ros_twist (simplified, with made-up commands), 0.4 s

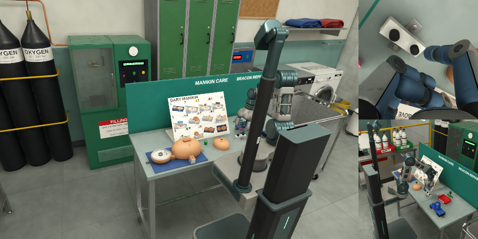R 378 -165 66, 1 25 -97, 2 97 25, 0, tips 0 20 129, 24 0 157, 0 -19 97, -25 0 157. Base. Camera -634 792 836, 79 -39 -47, -42 -91 5

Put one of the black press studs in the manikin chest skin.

twist: {linear: {x: 0.000, y: 0.000, z: -0.075}, angular: {x: -0.02, y: 0.01, z: 0.00}}
gripper: {position: 0.000}
thumb: {thumb_x: 0.000, thumb_y: 0.000, thumb_z: 0.000}
index: {index_x: 0.000, index_y: 0.000, index_z: 0.000}
middle: {middle_x: 0.000, middle_y: 0.000, middle_z: 0.000}
ring: {ring_x: 0.000, ring_y: 0.000, ring_z: 0.000}
cmd_vel: {linear: {x: 0.000, y: 0.000}, angular: {z: 0.000}}
